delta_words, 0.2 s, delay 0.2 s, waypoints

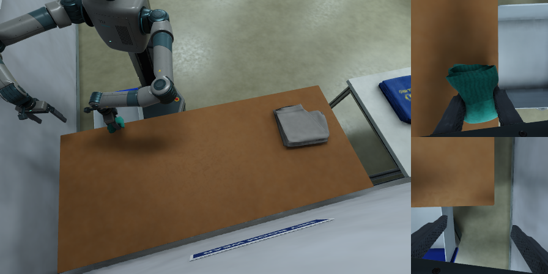R -825 1051 529, 0 100 0, -100 0 -7, 124. L -493 1131 550, 0 100 -1, -34 1 94, 43. Base. Camera 2034, 3 92 39, 100 -4 0

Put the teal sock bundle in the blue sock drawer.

R right 1 tipaway 0 close 1 L down 1 near 1 tipaway 0 close 1 B496498500
